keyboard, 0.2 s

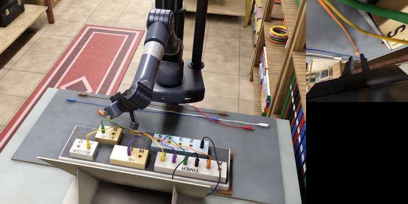R -158 839 952, -53 70 47, -66 1 -75, 22. Base. Camera 1022, 0 64 77, 100 -1 0

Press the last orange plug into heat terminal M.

> a2 f1 w2
